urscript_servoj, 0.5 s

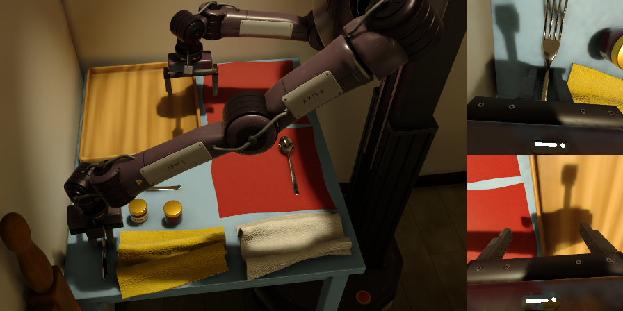R joints -6 -8 5 105 -40 -101 -57, 409 -179 82, 0 0 -100, 100 0 0, 110. L joints 51 4 -11 18 -25 -64 -58, 645 223 15, 3 1 -100, -100 -9 -3, 26. Torso joints 832. Base. Camera 425 891 1039, -8 -65 -75, -99 12 0
servoj([-0.0986, -0.1355, 0.0947, 1.8345, -0.6996, -1.7631, -0.9875]) # right
rq_move(0) # right
servoj([0.8857, 0.0765, -0.1895, 0.3194, -0.4356, -1.1159, -1.0172]) # left
rq_move(196) # left
set_torso([0.832])
set_base([0.000, 0.000, 0.0000])

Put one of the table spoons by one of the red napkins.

servoj([-0.0981, -0.1356, 0.0948, 1.8336, -0.6996, -1.7630, -0.9875]) # right
servoj([0.9001, 0.0707, -0.1908, 0.2858, -0.4137, -1.0991, -1.0377]) # left
rq_move(203) # left
